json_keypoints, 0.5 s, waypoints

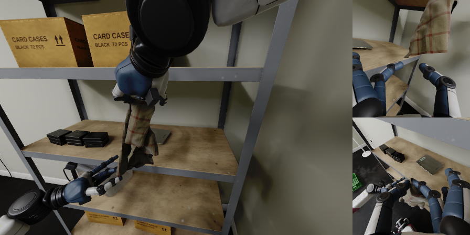R 437 224 1293, 52 65 -56, 79 -62 0, 0, tips 0 -9 145, 23 78 145, 0 6 148, -23 78 145. L 416 322 1015, 64 -76 12, -76 -61 22, 34, tips 0 26 145, 23 -103 129, 0 -25 147, -23 -103 129. Camera 179 28 1364, 88 28 -38, 30 -95 0
{"right": {"points": [375.0, 146.2, 1360.0, 428.9, 230.6, 1293.1, 444.6, 218.2, 1293.2], "thumb": [0.0, -9.1, 145.2], "index": [23.0, 77.9, 144.9], "middle": [0.0, 6.4, 148.3], "ring": [-23.0, 77.9, 144.9]}, "left": {"points": [339.8, 413.2, 1000.0, 395.9, 305.8, 1020.6, 436.9, 338.3, 1008.7], "thumb": [0.0, 26.4, 144.9], "index": [23.0, -102.6, 129.0], "middle": [0.0, -24.9, 146.8], "ring": [-23.0, -102.6, 129.0]}}

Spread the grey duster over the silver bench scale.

{"right": {"points": [375.0, 146.3, 1359.8, 428.9, 230.7, 1292.8, 444.6, 218.3, 1292.9], "thumb": [0.0, 21.4, 126.2], "index": [23.0, 77.7, 145.0], "middle": [0.0, -39.5, 112.4], "ring": [-23.0, 77.7, 145.0]}, "left": {"points": [339.8, 413.3, 1000.0, 395.8, 305.7, 1020.5, 437.1, 338.5, 1008.6], "thumb": [0.0, 26.8, 144.8], "index": [23.0, -102.7, 128.9], "middle": [0.0, -25.1, 146.5], "ring": [-23.0, -102.7, 128.9]}}
